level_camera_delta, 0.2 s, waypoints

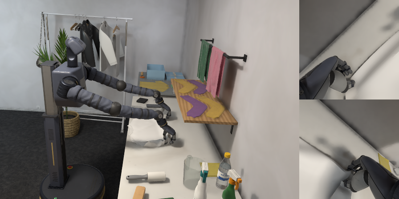R 192 911 1609, -8 100 -1, 100 8 1, 20, tips 14 27 125, 21 61 125, 5 62 125, -13 62 122, -27 64 109. L 189 912 2011, -7 100 0, -99 -7 10, 20, tips 14 -27 125, 20 -62 125, 4 -63 125, -13 -62 122, -28 -64 109. Base. Camera 1042, 2 35 94, 100 -6 0

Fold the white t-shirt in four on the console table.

R502499500500500498506t501500499i499506499m501510500r500505500l500505500 L503500499500500499503t501501500i501495501m500496500r500495500l500495500 B500500500
